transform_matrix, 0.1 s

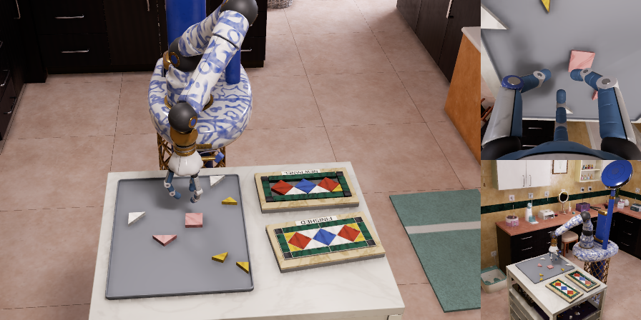R 474 -7 895, 0 1 -100, 90 -44 -1, 37, tips 0 -27 147, 23 13 147, -23 14 147. Base. Camera 1767 32 2001, -79 6 -61, 7 100 1
matrix: 0.439 0.899 -0.001 0.474 0.899 -0.439 0.009 -0.007 0.008 -0.005 -1.000 0.895; gripper: 0.037; thumb: 0.000 -0.027 0.147; index: 0.023 0.013 0.147; middle: -0.023 0.014 0.147
base: 0.000 0.000 0.000

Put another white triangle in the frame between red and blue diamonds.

matrix: 0.342 0.940 -0.003 0.483 0.940 -0.342 0.000 -0.076 0.000 -0.003 -1.000 0.886
